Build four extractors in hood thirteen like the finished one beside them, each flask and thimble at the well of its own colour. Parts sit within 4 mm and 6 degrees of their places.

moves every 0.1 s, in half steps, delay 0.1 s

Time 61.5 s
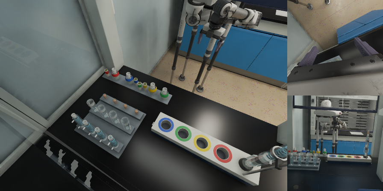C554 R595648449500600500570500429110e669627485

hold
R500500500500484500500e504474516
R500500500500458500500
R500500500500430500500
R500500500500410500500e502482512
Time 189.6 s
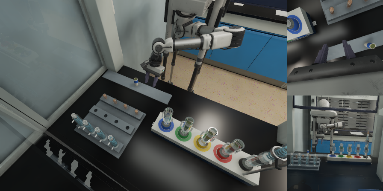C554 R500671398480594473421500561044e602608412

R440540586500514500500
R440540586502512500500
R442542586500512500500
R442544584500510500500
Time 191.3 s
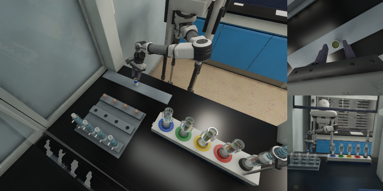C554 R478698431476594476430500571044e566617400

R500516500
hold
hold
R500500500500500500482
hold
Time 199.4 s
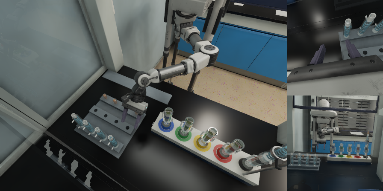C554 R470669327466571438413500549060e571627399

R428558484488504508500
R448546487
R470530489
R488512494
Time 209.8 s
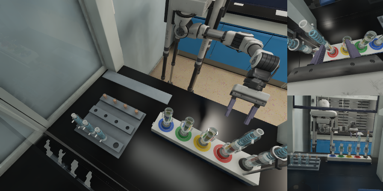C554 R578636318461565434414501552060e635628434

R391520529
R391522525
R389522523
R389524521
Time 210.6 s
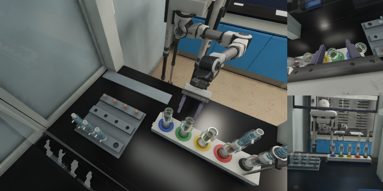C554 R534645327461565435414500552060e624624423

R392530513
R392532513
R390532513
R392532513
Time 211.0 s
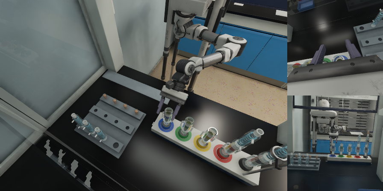C554 R511651330461565435414501552060e612624414

R392532511
R394534511
R392536509
R392536509
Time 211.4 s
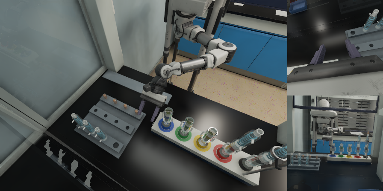C554 R486660333461565435414501552060e596626405

R394536509500498500500
R394538509
R394540509
R394542507
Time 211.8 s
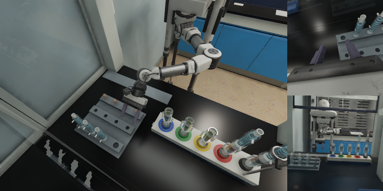C554 R467667334462565435414501551060e576630399

R396542505
R398544505
R404542501
R416540498
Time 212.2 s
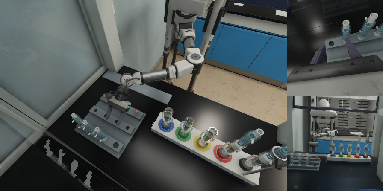C554 R444677335462565435414501551060e556635398

R440532494
R464522493
R486510496
hold
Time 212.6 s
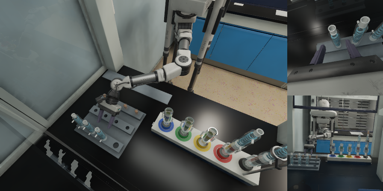C554 R437681335462565434414501551060e546638400

hold
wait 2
R496506492
R490514484
R485526476
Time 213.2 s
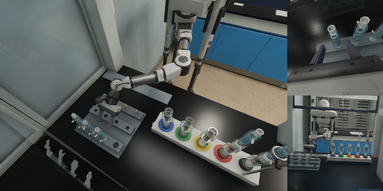C554 R437682333462565434414501551060e545639400

R479534467
R479536463
R481532467
R485524476
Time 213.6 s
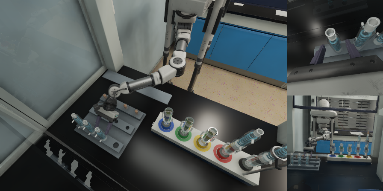C554 R433688327462565435414501551060e537643402

R488518482
R494510490
hold
hold
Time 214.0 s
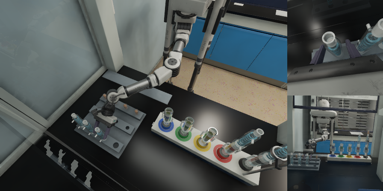C554 R431692324462565435414501551060e534644403

R502498500500500502472
hold
R500500500500500500500
hold
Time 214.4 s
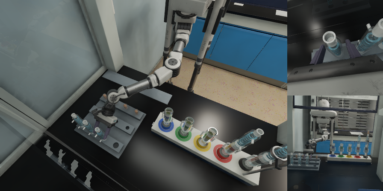C554 R431691324461565435414500551048e534644403

hold
hold
hold
R500500500500500500493
R500500500500500500504
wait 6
R500486498
R500470498
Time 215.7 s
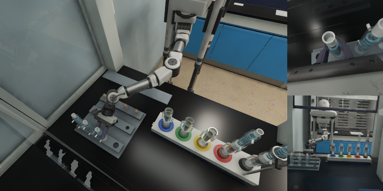C554 R431691324462565435414501551037e534644403

R500444500
R500432502
R500438500
R500458500
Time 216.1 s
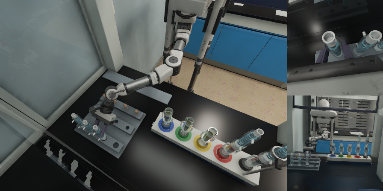C554 R431680324462565435414501551037e535638403

R498478500
hold
hold
hold
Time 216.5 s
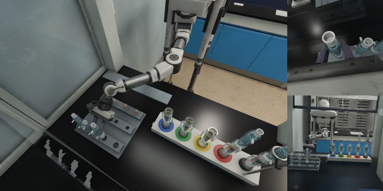C554 R431676324462565435414501551037e534637403

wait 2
R500486500
R504472500
R518450496
R538436493e540462491
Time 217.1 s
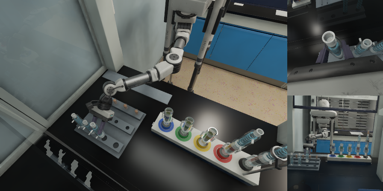C554 R432672324462565435414501551037e536635402

R564432488
R586440484
R599450483
R603452483
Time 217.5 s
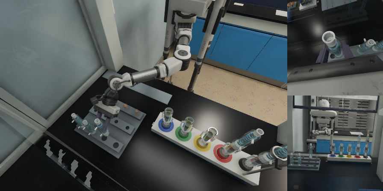C554 R448659320461565434414501551037e551628399

R605458483
R607460483
R606464485
R606466485
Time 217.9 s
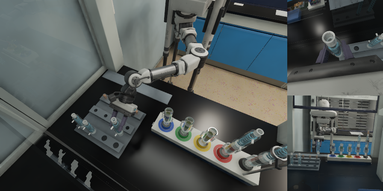C554 R467651317461565434414501551037e570624399

R606466487
R606466487
R608468487
R608468487500502500500
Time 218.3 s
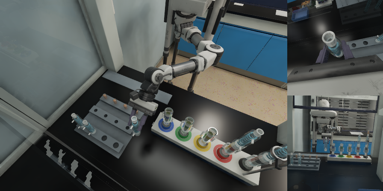C554 R491644314461565435414500551037e587623403

R608470489
R608470489
R608470491
R608470491
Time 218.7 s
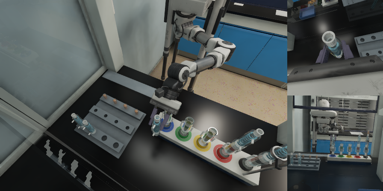C554 R511638312461565435415500552037e602622408

R608472493
R610474493
R610474493
R610476495
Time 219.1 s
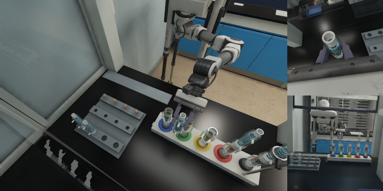C554 R533633311461565435415500552037e613623415

R610478497
R610482497
R598488499
R582496500
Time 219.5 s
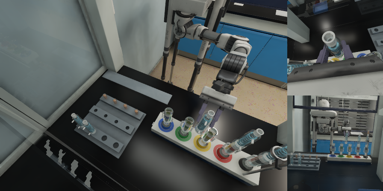C554 R556628310460565435415500552037e622624421

R556506500
R536510499
R518508498
R506502500
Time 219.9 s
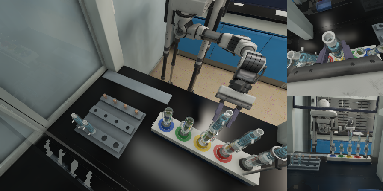C554 R566630310460565435415500552037e625626423

hold
hold
R500508500
R500516500
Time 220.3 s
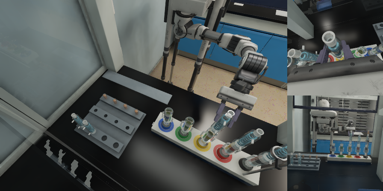C554 R567630310461565435415500552037e625626424

R500522500
R498524500
R500526500
R500524500
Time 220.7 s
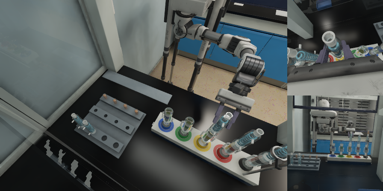C554 R566635310461565435415500552037e626629424

R502520500
R500516502
R500510502
R500504500
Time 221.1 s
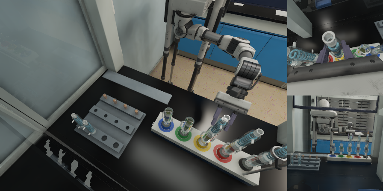C554 R566638310460565435415500552037e626631425

hold
hold
R500504500502500500522
hold
hold
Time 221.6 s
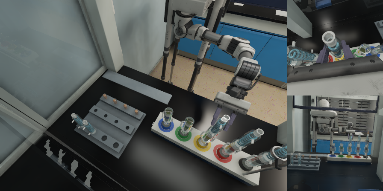C554 R566638310460565435415500552037e626631424

hold
hold
hold
hold
hold
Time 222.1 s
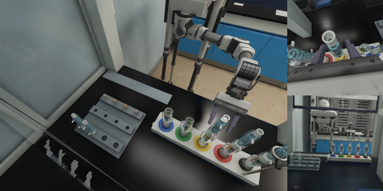C554 R566639310460565435415500552059e626631424

R506496510
R515492524
R527484545
R528480561
R506484568
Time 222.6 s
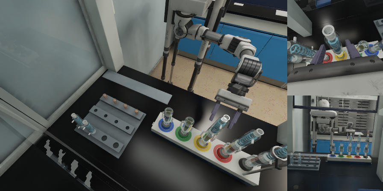C554 R570637316461565435414500552059e632631431

R474492565
R434504558
R407514549
R393520541
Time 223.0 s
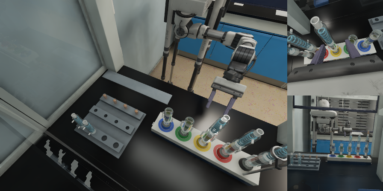C554 R560636330460565435414500552059e635630435

R389522533
R387524527
R385526525
R385528523
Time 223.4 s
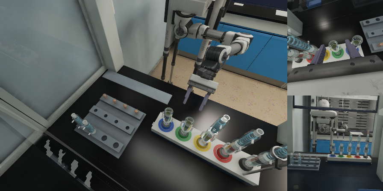C554 R537641336460565435414500552059e629627428

R387528519
R388530517
R388530517
R388530515
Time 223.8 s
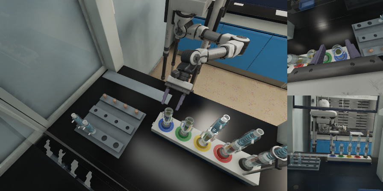C554 R517646340461565435414500552059e617626417

R388532513
R388532511
R388534511
R388534511
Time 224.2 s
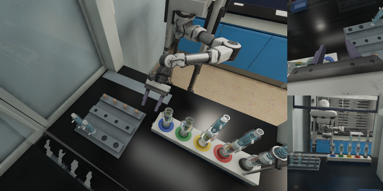C554 R494652343461565435414500552059e600626407

R388534511498498500500
R388536509
R388536509
R390538507
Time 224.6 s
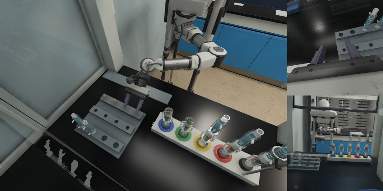C554 R471660345461565434414500551059e579629400

R390536507
R390538505
R390540505
R390542503
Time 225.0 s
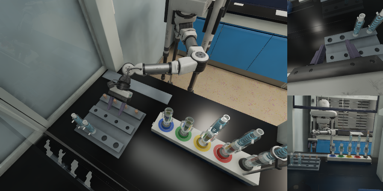C554 R445669346462565434414501551059e557633398

R392542501
R398542499
R410540496
R436530494
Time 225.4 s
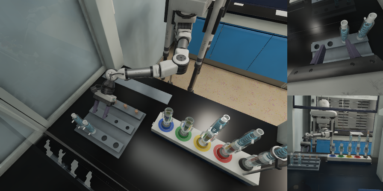C554 R424678346462565434414501551059e536638402

R460520491
R484508492
hold
hold
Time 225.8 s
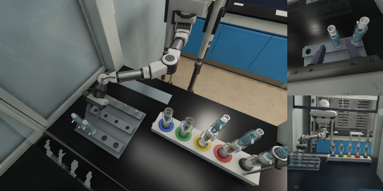C554 R419681345462565434414501551059e530640404

R500500500
R500502500
R496508494
R492514486
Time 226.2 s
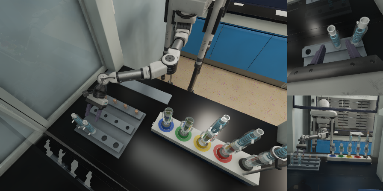C554 R419681345461565434414501551059e529640404

R485526474
R481532467
R479534463
R481532467
